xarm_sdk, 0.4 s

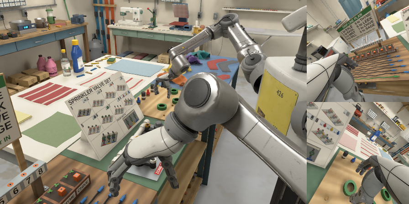R 456 -570 955, 0 0 -100, 73 -68 0, 67, tips 12 9 134, 26 93 136, 7 92 136, -11 43 71. L 560 333 1179, 0 0 -100, -100 0 0, 104, tips 9 10 133, 25 -112 135, 7 -113 135, -11 -113 131. Base. Camera 560 716 1567, -4 -89 -46, -100 4 1
right.set_servo_cartesian([455.7, -569.9, 955.3, 179.9, -0.1, 46.8])
right.set_gripper_position(548)
right.move_thumb(11.8, 9.5, 134.0)
right.move_index(25.8, 92.6, 135.5)
right.move_middle(6.8, 92.4, 135.7)
right.move_ring(-10.8, 43.3, 71.3)
left.set_servo_cartesian([559.6, 332.9, 1179.1, 179.9, 0.0, -90.0])
left.set_gripper_position(850)
left.move_thumb(8.8, 9.9, 133.1)
left.move_index(24.9, -112.5, 134.8)
left.move_middle(6.5, -112.6, 135.3)
left.move_ring(-11.3, -113.2, 131.3)
base.move(0.0, 0.0, 0.0)

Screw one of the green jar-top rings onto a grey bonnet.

right.set_servo_cartesian([453.5, -589.7, 908.5, 179.5, 0.0, 46.1])
right.move_thumb(12.3, 9.2, 134.0)
right.move_index(25.8, 92.7, 135.5)
right.move_middle(6.8, 91.7, 135.7)
right.move_ring(-10.8, 43.3, 71.4)
left.set_servo_cartesian([560.2, 332.8, 1178.9, 179.9, 0.0, -90.0])
